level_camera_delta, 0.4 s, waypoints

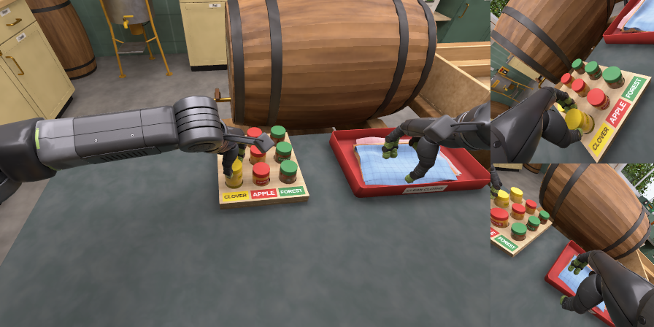R 318 360 334, 0 100 0, -14 0 99, 52, tips 14 13 124, 24 79 125, 7 80 125, -10 41 66, -22 40 59. L -27 425 389, 0 100 0, -29 0 -96, 36, tips 15 -21 124, 24 -72 126, 7 -73 125, -10 -43 56, -22 -42 51. Base. Head -3 42. Camera 512, 0 73 68, 100 0 0

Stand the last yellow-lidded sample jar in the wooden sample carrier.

R500500500500500500501t500499500i500500500m500500500r500500500l500500499 L502505498500500500485t502479495i499510498m499510497r500500500l500500500 B500500500
